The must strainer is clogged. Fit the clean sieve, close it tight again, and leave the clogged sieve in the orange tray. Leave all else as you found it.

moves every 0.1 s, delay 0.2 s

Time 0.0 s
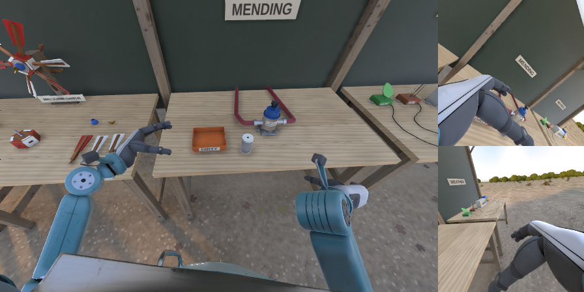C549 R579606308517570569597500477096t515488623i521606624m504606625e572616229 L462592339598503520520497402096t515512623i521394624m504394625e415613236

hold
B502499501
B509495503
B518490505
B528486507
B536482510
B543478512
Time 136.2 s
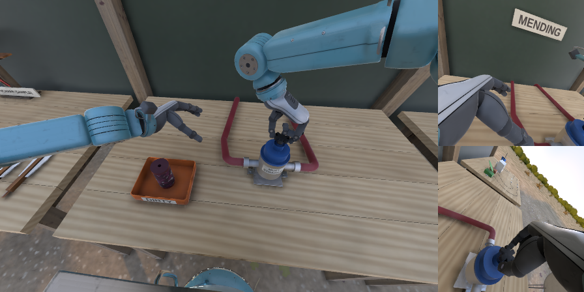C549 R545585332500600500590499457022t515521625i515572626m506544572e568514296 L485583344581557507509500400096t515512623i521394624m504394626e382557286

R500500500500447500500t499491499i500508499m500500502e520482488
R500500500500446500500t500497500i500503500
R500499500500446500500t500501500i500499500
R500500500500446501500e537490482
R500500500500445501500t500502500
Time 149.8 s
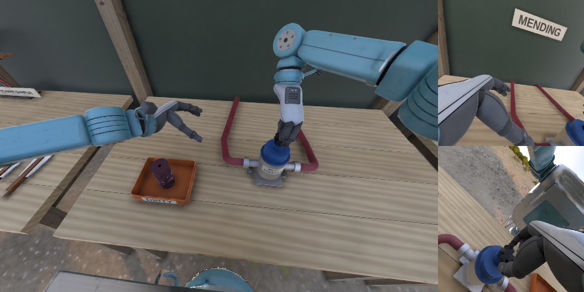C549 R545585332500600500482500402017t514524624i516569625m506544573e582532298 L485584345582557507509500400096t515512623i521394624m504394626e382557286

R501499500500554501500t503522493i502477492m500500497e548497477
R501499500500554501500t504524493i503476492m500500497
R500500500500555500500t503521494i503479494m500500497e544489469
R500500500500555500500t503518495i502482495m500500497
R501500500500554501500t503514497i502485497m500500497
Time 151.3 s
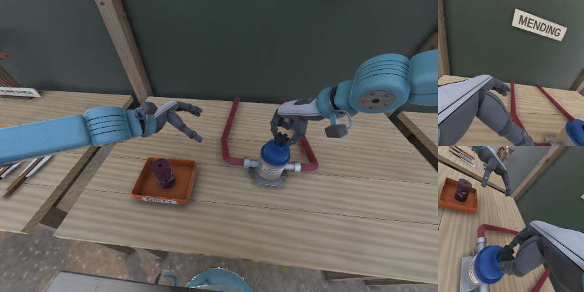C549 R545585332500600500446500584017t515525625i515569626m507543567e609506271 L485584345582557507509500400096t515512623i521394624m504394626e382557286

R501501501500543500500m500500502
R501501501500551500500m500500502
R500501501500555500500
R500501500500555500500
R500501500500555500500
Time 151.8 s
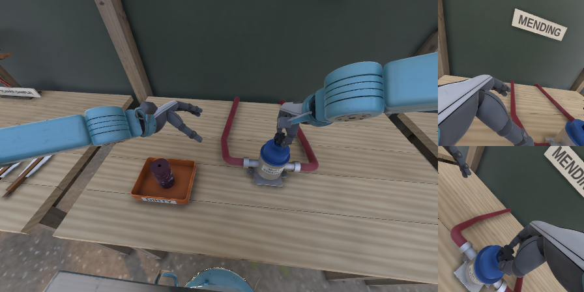C549 R545585332500600500508500600018t515524625i515569626m507543571e604509278 L485583345581558508509500400096t515512623i521394624m504394626e382557286

R500501500500554499500e455501523
R500501500500554499500
R500501500500554500500m500500501e462508517
R500501500500554500500e467508513
R500500500500554500500
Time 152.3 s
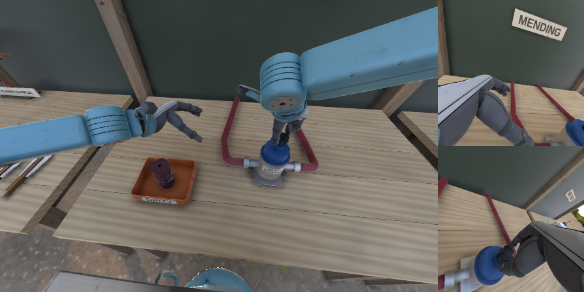C549 R545585332500600500587500548018t514523625i515569626m507543572e583509290 L485583345581558508509500400096t515512623i521394624m504394626e382557286

R500501500500554500500e478514510
R500501500500546500500
R500500500500525499500
R500500500500508500500
hold
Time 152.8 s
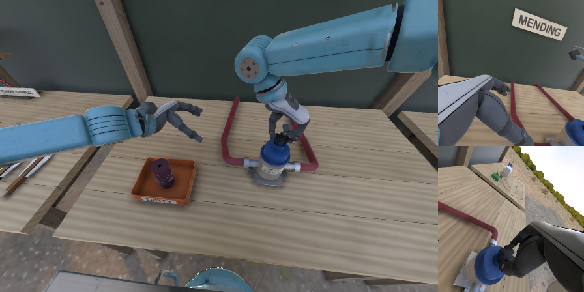C549 R545585332500600500591500458018t514523625i515569626m507543573e570515296 L485584345581558508509500400096t515512623i521394624m504394626e382557286

hold
hold
R500501500500499500500
R500501500500498500500t500501500i500499500
R500501501500497500500t500499500i500501500
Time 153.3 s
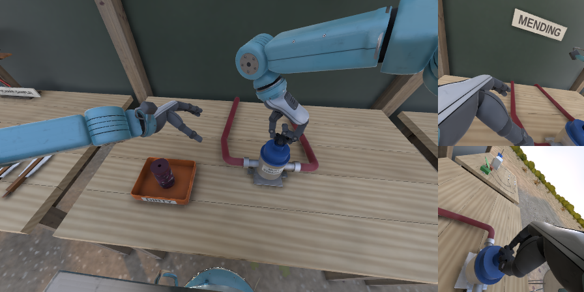C549 R545585332500600500587500451018t514523625i515569626m507543573e569516296 L485584345581557507509500400096t515512623i521394624m504394626e382557286

R500501501500497500500t500498500
R500500500500496500500t500497500i500502500
R500500500500491500500t500497500i500503500
R501500500500474500500t499495500i500506500
R501500500500456500500t500491500i501510500m500500501e513485492
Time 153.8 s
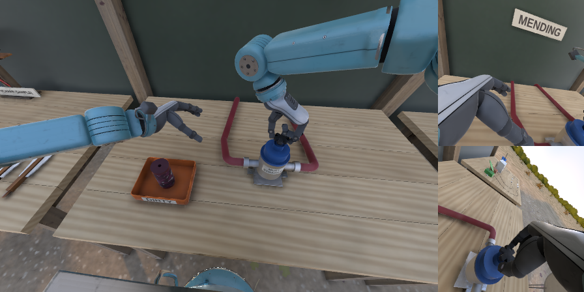C549 R545585332500600500590500457022t515521625i515571626m507543573e570516296 L485584345581557507509500400096t515512623i521394624m504394626e382557286

R500499500500447500500t500492499
R500499500500445500500t500497499i500503499
R500500500500446500500t500501500i499499500e530487485
R500500500500446500500
R500500500500446500500i500499500m500500501e541495480
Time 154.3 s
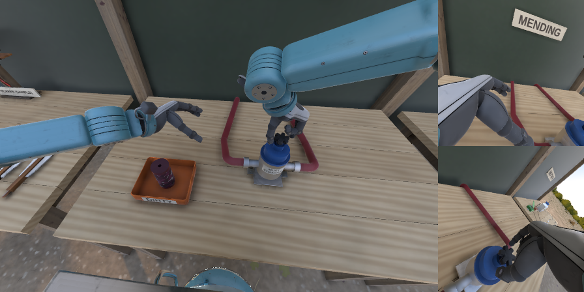C549 R545585332500600500593500537035t515512624i516581625m507543574e578510292 L485584345582557507509500400096t515512623i521394624m504394626e382557286

R500500500500446501500
R500500500500446501500e547505474
R500500499500446500500
R501500499500447500500e539512474
R501500500500450500500
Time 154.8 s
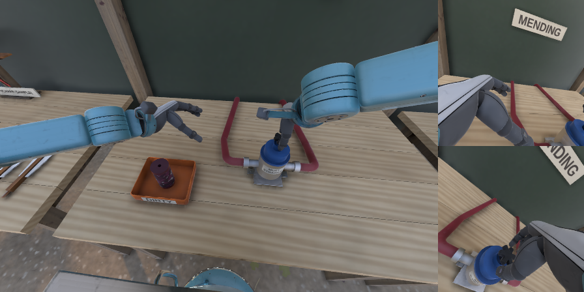C549 R544585332500600500520500598033t515514625i515579625m507543574e599508281 L485583344581557507509500400096t515512623i521394624m504394626e382557286

R501500501500455501500
R500500501500461501500
R500500502500464500500e512517496
R500500501500464500500e512529501
R500500501500463500500e511541506
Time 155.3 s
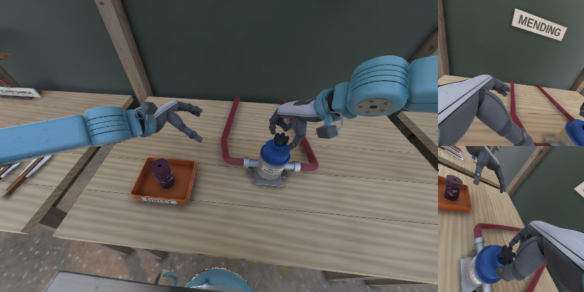C549 R544585332500600500442500582033t515514625i515579625m507543574e613514271 L485584345581557507509500400096t515512623i521394624m504394626e382557286

R501500500500461500500e505545510
R501501500500456500500e496544516
R500500500500450500500
R499501500500446500500
R499500500501444500500
